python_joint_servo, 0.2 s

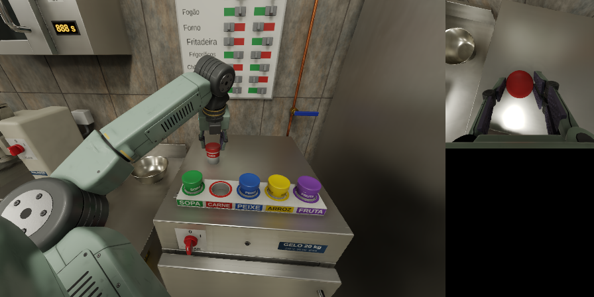R joints -95 109 61 99 86 99 -50, 623 360 78, 31 29 -91, 68 -74 -1, 52. Torso joints 619. Base. Camera 231 51 343, 71 49 -50, 56 -83 0
arm.servo_j([-1.660, 1.898, 1.059, 1.725, 1.500, 1.734, -0.878])
arm.gripper.move(0.052)
torso.move(0.619)
base.move(0.000, 0.000, 0.000)

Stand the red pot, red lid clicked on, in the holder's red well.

arm.servo_j([-1.660, 1.872, 1.073, 1.749, 1.522, 1.724, -0.888])
arm.gripper.move(0.042)
